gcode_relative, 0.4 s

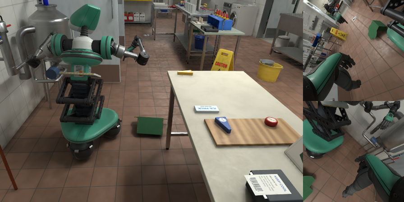R 462 -335 695, 2 -6 -100, -22 97 -6, 72, tips 15 -12 123, 15 106 124, 6 44 74, -10 40 66, -21 39 60. L 435 262 743, 23 5 -97, -17 98 1, 52, tips 15 -13 124, 21 -80 125, 4 -80 125, -12 -81 121, -27 -82 110. Base. Camera -1634 -633 1402, 87 2 -49, 5 -100 3

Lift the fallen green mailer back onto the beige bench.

T1 G91 G1 X32.9 Y-11.7 Z-57.7 A-5.8 B-5.0 C-10.1 S71.5
T2 G91 G1 X0.0 Y0.0 Z0.0 A0.0 B0.0 C0.0 S51.6
